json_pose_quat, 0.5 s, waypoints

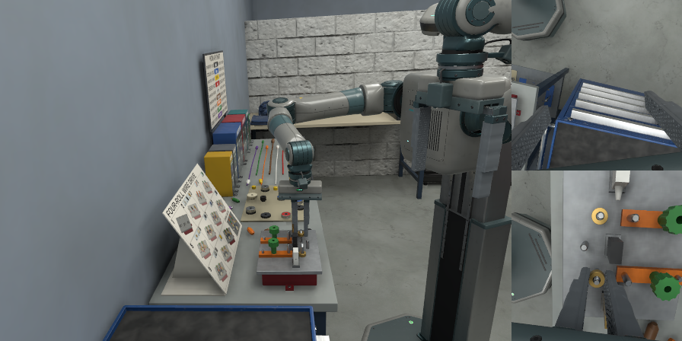R 567 2 109, 0 0 -100, 89 -46 0, 20. L 510 492 448, 0 0 -100, 0 100 0, 128. Base. Camera 994 969 684, -27 -91 -33, -95 30 -5
{"right": {"position": [0.567, 0.002, 0.109], "rotation": [0.001, -0.853, -0.521, 0.000], "gripper": 0.020}, "left": {"position": [0.510, 0.492, 0.448], "rotation": [0.001, 0.000, -1.000, 0.001], "gripper": 0.128}, "base": [0.000, 0.000, 0.000]}

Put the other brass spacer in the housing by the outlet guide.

{"right": {"position": [0.567, 0.002, 0.094], "rotation": [0.000, -0.853, -0.521, 0.000], "gripper": 0.000}, "left": {"position": [0.510, 0.492, 0.449], "rotation": [0.000, 0.000, -1.000, 0.001]}}
